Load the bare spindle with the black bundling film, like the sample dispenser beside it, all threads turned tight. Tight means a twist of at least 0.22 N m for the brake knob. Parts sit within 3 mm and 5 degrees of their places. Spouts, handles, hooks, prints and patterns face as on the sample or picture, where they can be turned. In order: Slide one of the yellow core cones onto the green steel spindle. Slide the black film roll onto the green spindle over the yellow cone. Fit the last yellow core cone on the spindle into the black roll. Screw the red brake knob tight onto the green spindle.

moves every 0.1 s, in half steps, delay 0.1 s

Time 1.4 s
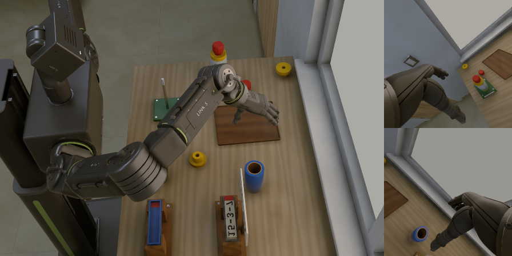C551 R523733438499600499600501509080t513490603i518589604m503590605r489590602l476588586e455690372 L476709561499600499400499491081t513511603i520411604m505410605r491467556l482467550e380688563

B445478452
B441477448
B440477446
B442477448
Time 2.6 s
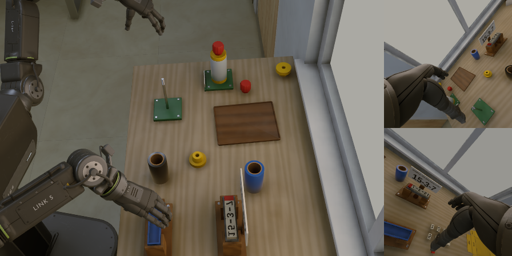C551 R459732375500600500598500478080t513490603i518589604m503590605r489590602l476588586e376690334 L452708506500600500402500522081t513511603i520411604m505410605r491467556l482467550e364687539

hold
hold
hold
L498500499
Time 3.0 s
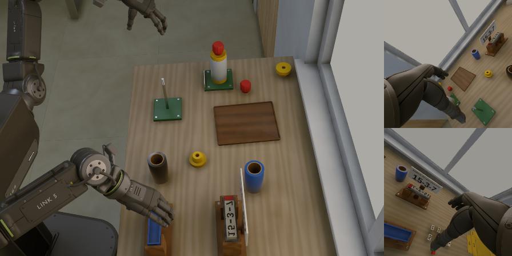C551 R460732376500600500598500478080t513490603i518589604m503590605r489590602l476588586e376690334 L452708507500600500402500522081t513511603i520411604m505410605r491467556l482467550e364688539

hold
hold
hold
hold
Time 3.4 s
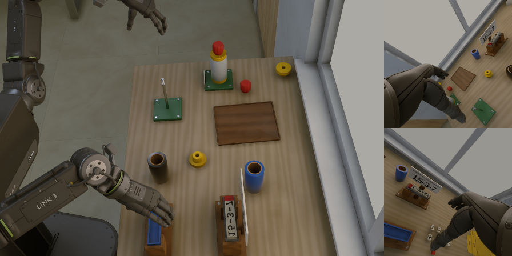C551 R460732376500600500598500478080t513490603i518589604m503590605r489590602l476588586e376690334 L453708507500600500402500522081t513511603i520411604m505410605r491467556l482467550e364688539

L503516488497502501500t500495501i500508501m500505500
L514536475496502500500t500490501m500511500
L528564458492504503500m500512500
L538586447488504503500t500494500i500505500m500505500
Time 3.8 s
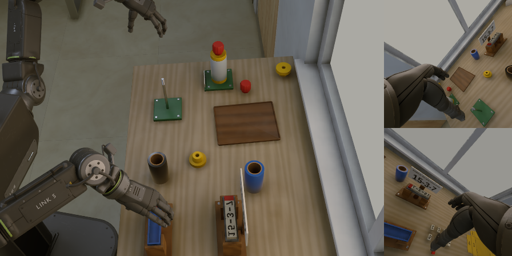C551 R460732376500600500598500478080t513490603i518589604m503590605r489590602l476588586e376690334 L453710505500600499403500522077t513506604i520418605m505415605r491467556l482467550e365688539

L543604436483504503500i500502500
L546612429480504504500t500488501i500506501m500505500r500499499l500500499e558514498
L547616427479504503500t500498500i500502500m500502500l500501500e567514494
L550618426476502504500t500490500i500505500m500504500l500500499e574516488
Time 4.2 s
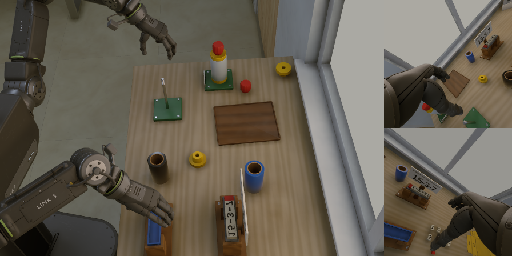C551 R460732376500600500598500478080t513490603i518589604m503590605r489590602l476588586e376690334 L460725496497600491403499524064t513498605i520422606m505422605r491467556l482467550e373690540

L550620426473502505500t500503500i500500499m500499500l500500501e581520487
L550620426473502505500t500503500r500500501
L549622428473500505500i500498500m500499500
L548622430474500503500
